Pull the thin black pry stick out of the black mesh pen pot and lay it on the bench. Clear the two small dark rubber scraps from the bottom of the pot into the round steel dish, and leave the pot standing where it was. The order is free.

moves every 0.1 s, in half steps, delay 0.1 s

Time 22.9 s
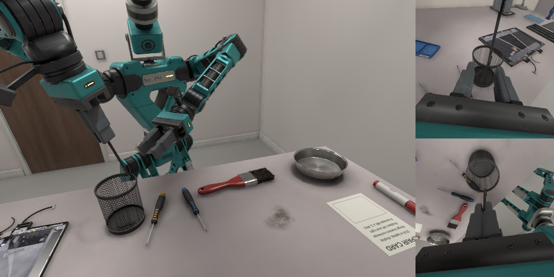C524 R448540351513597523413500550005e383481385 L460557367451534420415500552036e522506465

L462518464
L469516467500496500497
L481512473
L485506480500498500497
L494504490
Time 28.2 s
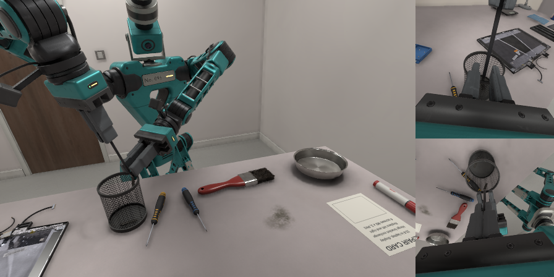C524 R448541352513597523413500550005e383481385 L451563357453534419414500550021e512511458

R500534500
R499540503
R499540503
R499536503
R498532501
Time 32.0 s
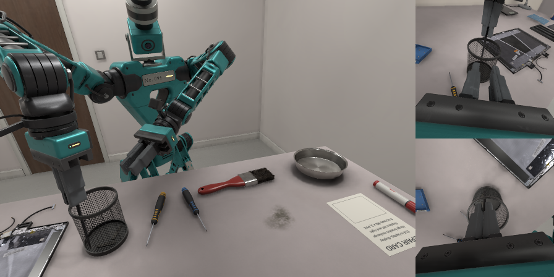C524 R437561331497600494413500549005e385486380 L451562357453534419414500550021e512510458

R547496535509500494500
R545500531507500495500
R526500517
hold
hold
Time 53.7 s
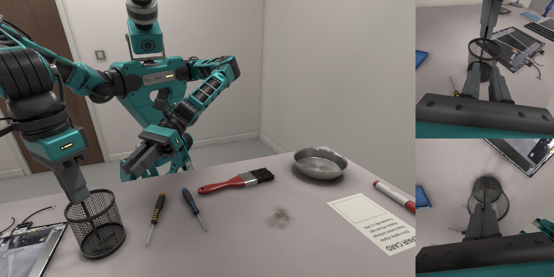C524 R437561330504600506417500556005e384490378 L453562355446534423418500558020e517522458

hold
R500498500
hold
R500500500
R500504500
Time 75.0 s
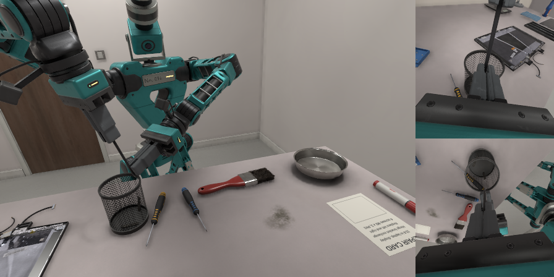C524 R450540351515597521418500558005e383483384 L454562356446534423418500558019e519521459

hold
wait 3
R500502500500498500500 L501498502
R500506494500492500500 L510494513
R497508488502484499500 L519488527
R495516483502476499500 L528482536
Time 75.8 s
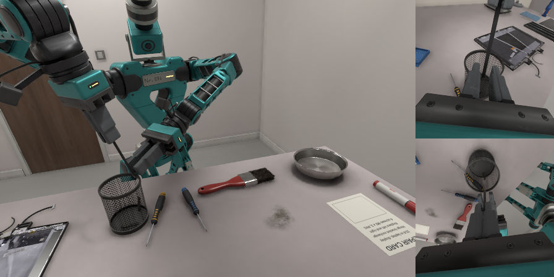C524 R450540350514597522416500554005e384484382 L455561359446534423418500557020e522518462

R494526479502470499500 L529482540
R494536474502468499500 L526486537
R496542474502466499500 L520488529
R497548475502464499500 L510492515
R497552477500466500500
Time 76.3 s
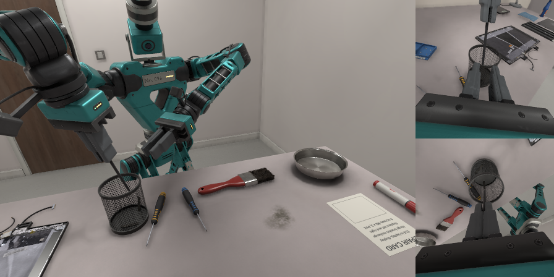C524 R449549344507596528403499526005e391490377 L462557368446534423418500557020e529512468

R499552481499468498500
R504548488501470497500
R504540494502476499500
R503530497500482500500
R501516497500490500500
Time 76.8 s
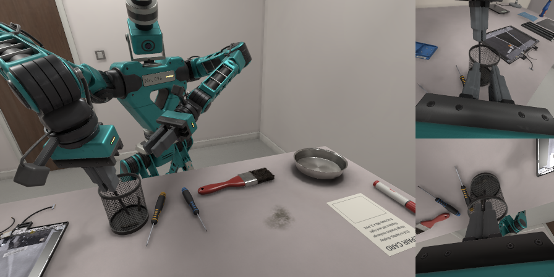C524 R449562340499595530400500499005e397495373 L462557368446534423418500557020e529512468

R502508499500496500515
hold
hold
hold
hold
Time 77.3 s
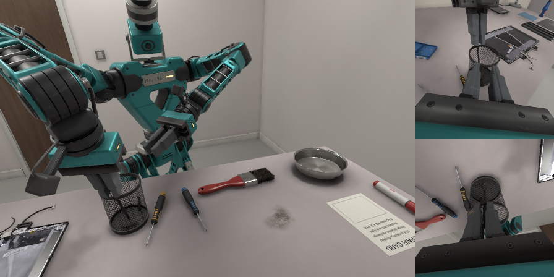C524 R449564340498596530400500495019e398496373 L462557368446534423418500557020e529512468

hold
hold
hold
R499474492
R500446485500502500500
R501434493498508501500e499484507
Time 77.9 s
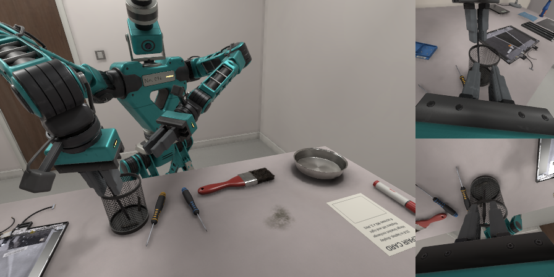C524 R449558339499596530400500496020e398494374 L462557368446534423418500557020e529512468

R502440506494514502500
R501462519490524502500
R501486530486530503500
R501500534486534503500
R501510534486534503500
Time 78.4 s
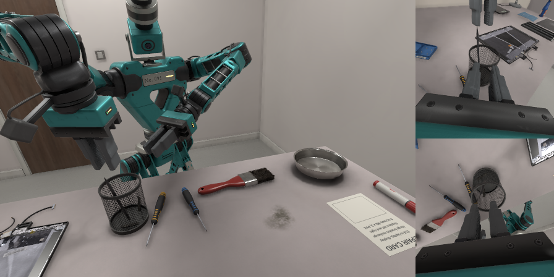C524 R450550344502598520402498520020e391487378 L462557368446534423418500558020e529512468

R503518533486534503500
R502526532487534505500
R502542527487534505500
R502558521488532503500
R501574513492520501500
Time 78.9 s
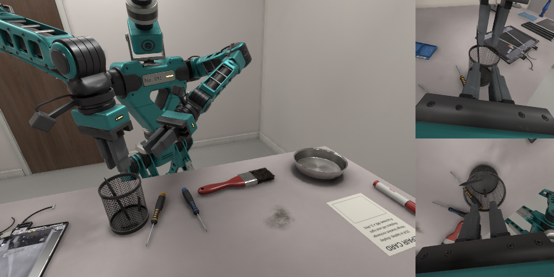C524 R450560352503600506413500550020e387483382 L462557368446534423418500557020e529512468

R500582506e512522482
R501574504e513526480
R501554502
R501528502
R500512500
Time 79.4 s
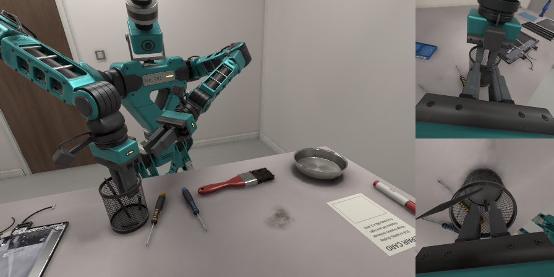C524 R450577353503600505415500553020e390488378 L462557368446534423418500557020e529512468

hold
hold
hold
R503516501502500499492
R504532505504502499500
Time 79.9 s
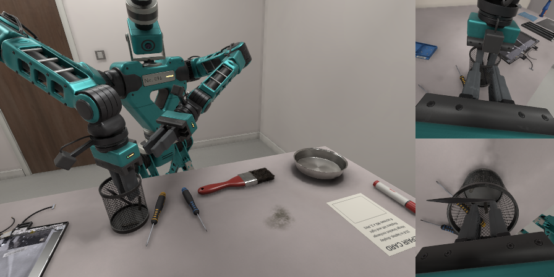C524 R451578353503600505415500552019e390488378 L462557368446534423418500557020e529512468

R505536507504504499500
R505532507
R500532506502502499500
R500534504
hold
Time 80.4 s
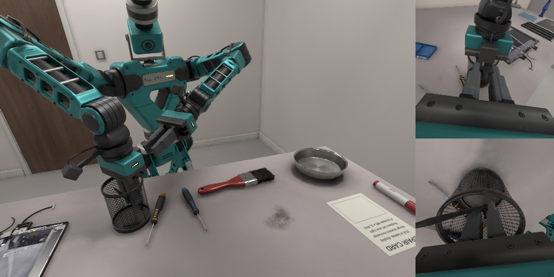C524 R452583355504600507416499554014e392490376 L462557368446534423418500557020e529512468

hold
hold
hold
R500516500
R500508500
R500502500
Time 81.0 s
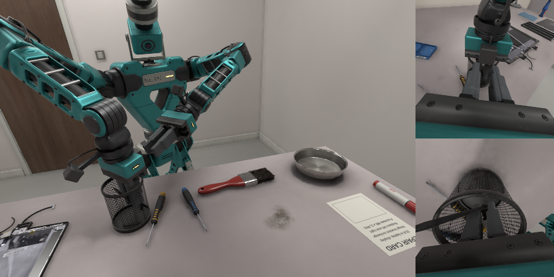C524 R452583355503600507416499554014e392490376 L462557368446534423418500557020e529512468

R501498502
R501496502
hold
hold
hold
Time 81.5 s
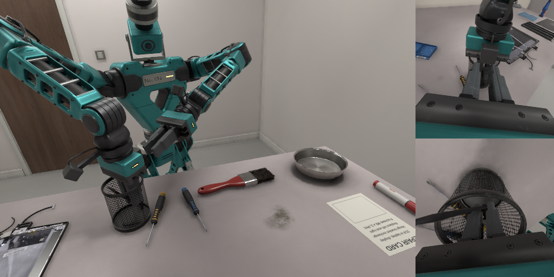C524 R452583355504600507416500554012e392490377 L462557368446534423418500557020e529512468

R500500500 L500500500
hold
hold
R499482498
R499458496
R499432496
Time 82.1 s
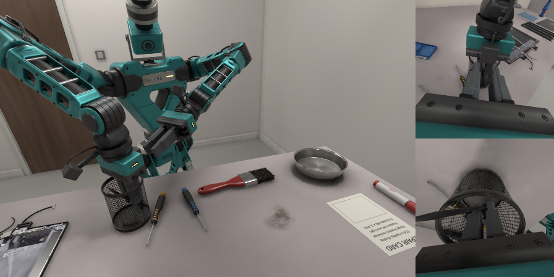C524 R452580355504600507416500554012e390488378 L462557368446534423418500557020e529512468

R496414495
R495406493503494501500
R496410489504488500518
R499428481508478499500
R500450474512470497500
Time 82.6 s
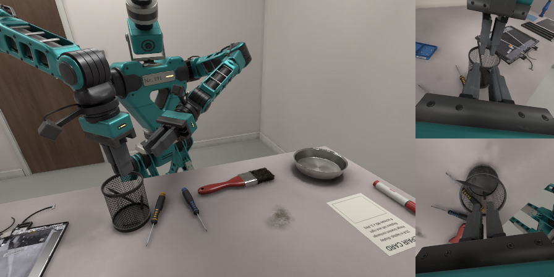C524 R451556352504599509413499549012e386483382 L462557368446534423418500557020e529512468

R500470468514466497500
R499482466514466497500
R498488464513466495500
R500494463513466495500
R500500468512468497500
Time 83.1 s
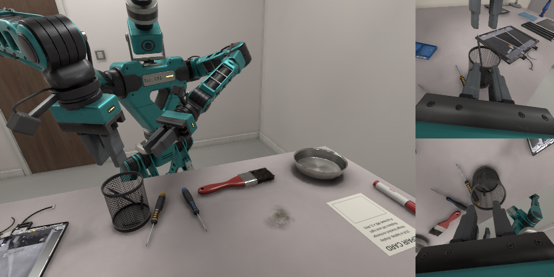C524 R450549343503597523402499518030e394488377 L462557368446534423418500557020e529512468

R500506472510470498500
R501512480507476497500
R499516487506484498500
R500512494
hold
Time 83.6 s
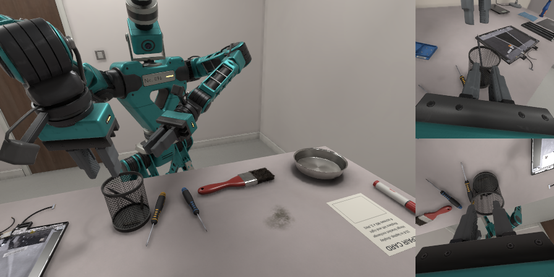C524 R450552337499595532400500496030e401493374 L462557368446534423418500557020e529512468

R500500500
hold
R499502498500500500488
R497506493508502499500
R495512487517506500500
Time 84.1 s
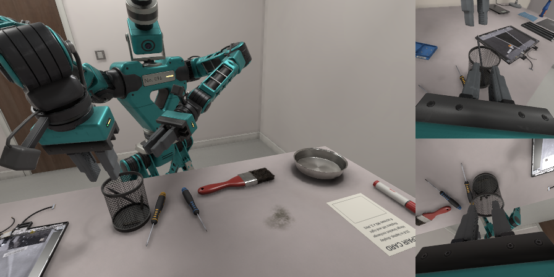C524 R450552337499594534400500497018e402494373 L462557368446534423418500557020e529512468

R494518491523510499500
R496522500528512500500
R497526510530512501500
R501532519528510500500
R503536523517506500500
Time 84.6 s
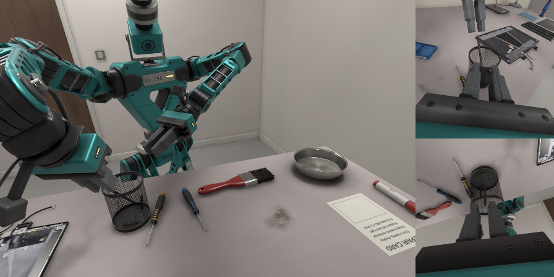C524 R449559338504582556400500507018e409505369 L462557368446534423418500557020e529512468

R501534523
R500526522
R500518515
R500510506
hold
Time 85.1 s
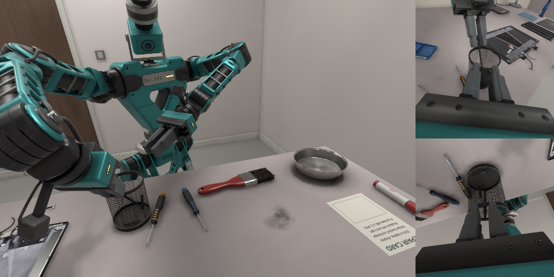C524 R450565342505581558400500508018e405506369 L462557368446534423418500557020e529512468

hold
R500504500500500500482
hold
hold
hold
hold
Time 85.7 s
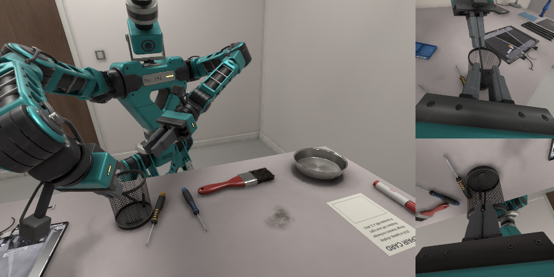C524 R450565342505581558400500508005e405506369 L462557368446534423418500557020e529512468

hold
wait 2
R498492501494506502500
R497484503487512505500e464476508
R495476509481516506500
R496474510477518507500
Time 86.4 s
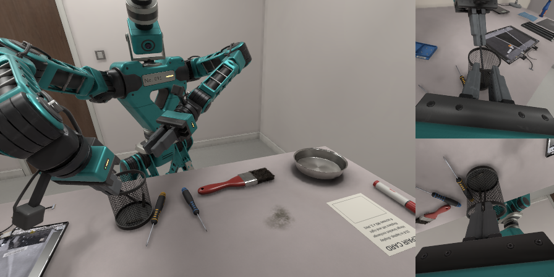C524 R449562343506586551401498516005e399501371 L462557368446534423418500558020e529512468

R498476512477518507500
R498480512477520507500
R498484512476520510500
R501486513476520510500
R504490516475520508500
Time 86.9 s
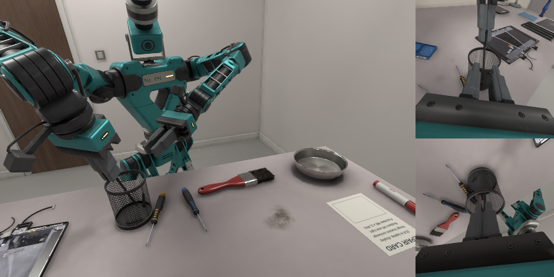C524 R448557347506596528406496535005e389491377 L462557368446534423418500558020e529512468

R503496518475520508500
R503500518476520510500
R506502519478520509500
R506504519480518508500
R505506517483514507500
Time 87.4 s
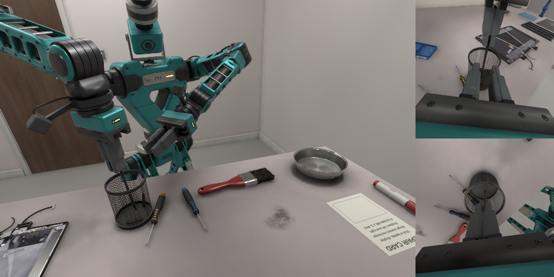C524 R450557352501600505415499552005e387482383 L462557368446534423418500557020e529512468

R504508509491508504500
R501510504
R498510501500500500500
R499508498
hold
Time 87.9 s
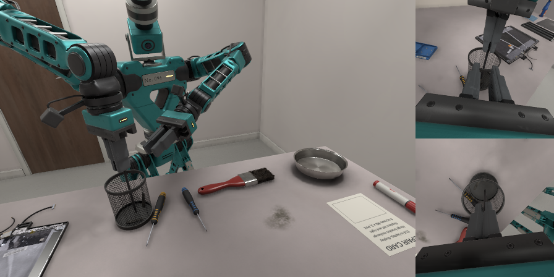C524 R450559353500600500417500556005e388480384 L462557368446534423418500557020e529512468

hold
hold
R500502500 L500500500500500500516
R499494496
R495486487496500501500e496502501
R490482476493500505500e494508496
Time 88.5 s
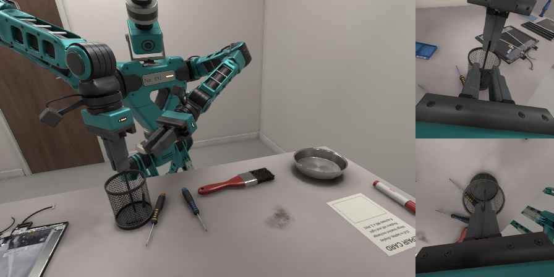C524 R449557351499600498417500556005e387480384 L462557368446534423418500557034e529512468

R485492469491500506500e492516490
R484502470493500505500e492514490
R487504477
R490502487
R490502485
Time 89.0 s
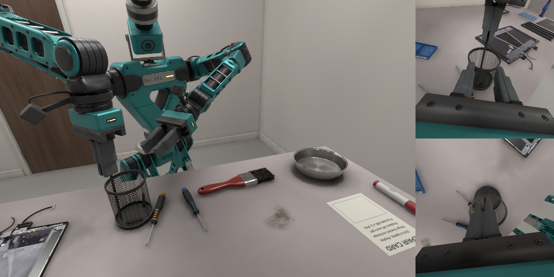C524 R446557345496600495417500556005e385483382 L462557368446534423418500557036e529512468

R488500481
R485502480
R485502478
R485500478
R487500477498500501500
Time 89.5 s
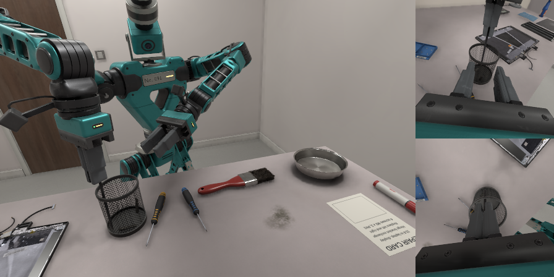C524 R442557340496600495417500555005e384485382 L462557368446534423418500557036e529512468

R487500477
R485500478
R485500478
R488500481
R498496494
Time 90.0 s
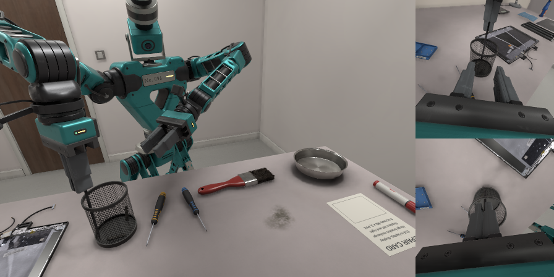C524 R438557334496600494417500556005e383487381 L462557368446534423418500557036e529512468

R506494509502500499500
R509494511509500494500 L500500500
R506496509517500489500
R505502507522500485500
R505504507524500484500
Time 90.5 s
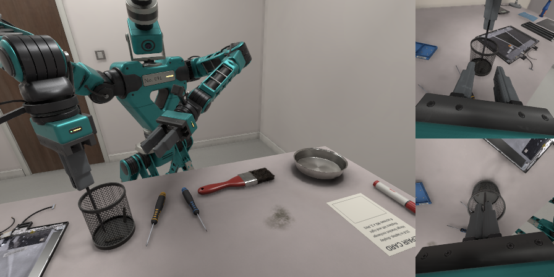C524 R440556336503600505417500556005e382489380 L462557368446534423418500557036e529512468

R503506507522500485500
R502508506518500486500
R501506504512500493500
R503502501504500499500
hold
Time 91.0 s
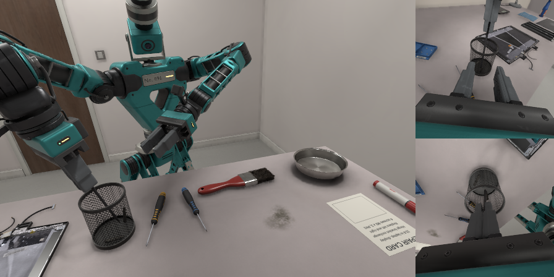C524 R441557337513597519417500556005e381493377 L462557368446534423418500557036e529512468

hold
R501502504 L495502493500498500500
R503504507502500499500 L490506487
R503504507504500499500 L483510479500496500500
R506504509503500497500 L476514473500492500500
